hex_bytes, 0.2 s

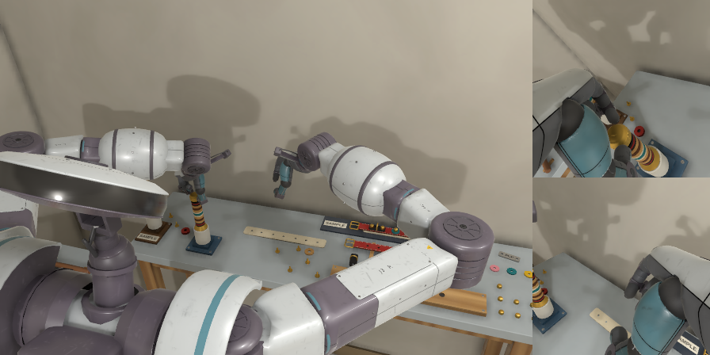R -28 839 1164, -43 90 -1, -4 -1 100, 29, tips 24 24 133, 25 93 135, 9 54 93. L -295 909 1229, 2 100 1, 62 -1 -78, 22, tips 25 -29 133, 25 -88 135, 9 -55 92. Camera 1934, -4 57 82, 100 7 0

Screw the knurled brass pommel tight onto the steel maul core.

7FE7FE7FF800800801C178008008008008008008008008007F78108018047F133AD1C800800800800800800800800800
